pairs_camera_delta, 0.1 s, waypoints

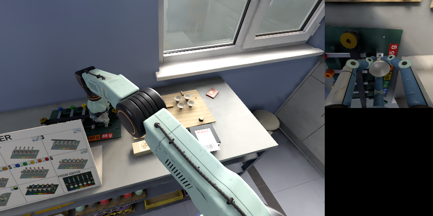R -296 60 788, -2 72 69, -28 66 -69, 13, tips 0 -14 146, 13 7 145, -13 7 146. Base. Head -15 48. Camera 704, 0 -67 -74

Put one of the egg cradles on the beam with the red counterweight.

position x=+1 y=+3 z=+2 grip=-13 thumb thumb_x=+0 thumb_y=+6 thumb_z=-3 index index_x=-4 index_y=-3 index_z=-2 middle middle_x=+7 middle_y=-6 middle_z=-4 | base forward=+0 left=+0 turn_left=+0.0 | head pan=-0.2 tilt=-0.6
